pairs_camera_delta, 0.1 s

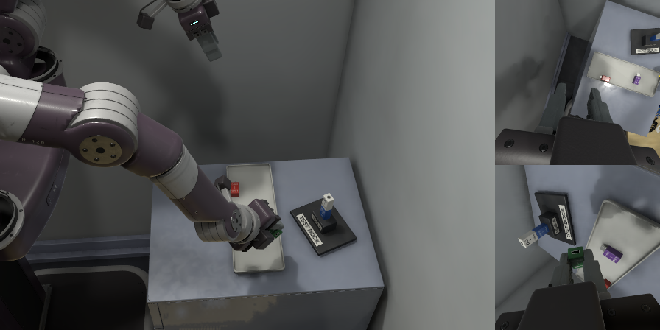R 49 127 1079, 44 15 89, -69 69 22, 19. L -73 -241 1092, 32 53 78, 21 77 -60, 32. Base. Camera 1006, 1 -66 -75

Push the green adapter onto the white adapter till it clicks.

R: position x=+10 y=-12 z=-4 rotation rx=-3.4 ry=+1.9 rz=-8.4 grip=-19 | L: position x=+0 y=+0 z=+0 rotation rx=+0.0 ry=+0.0 rz=+0.0 | base forward=+0 left=+0 turn_left=+0.0
